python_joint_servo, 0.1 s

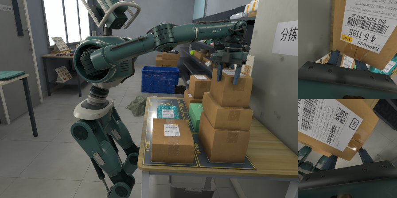R joints 111 10 -110 41 114 -98 -22, 604 -142 1113, -2 -3 -100, 78 -63 0, 63. L joints 109 3 -103 49 93 -82 -37, 646 47 1105, 37 9 -93, -92 -12 -37, 44. Torso joints 398. Base. Camera 405 -990 1307, -15 93 -34, 99 17 3
right.servo_j([1.945, 0.167, -1.915, 0.709, 1.998, -1.715, -0.391])
right.gripper.move(0.063)
left.servo_j([1.900, 0.052, -1.789, 0.855, 1.619, -1.439, -0.643])
left.gripper.move(0.044)
torso.move(0.398)
base.move(0.000, 0.000, 0.000)

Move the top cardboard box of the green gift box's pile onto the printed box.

right.servo_j([1.943, 0.154, -1.908, 0.707, 2.007, -1.711, -0.403])
right.gripper.move(0.057)
left.servo_j([1.900, 0.031, -1.786, 0.844, 1.624, -1.439, -0.638])
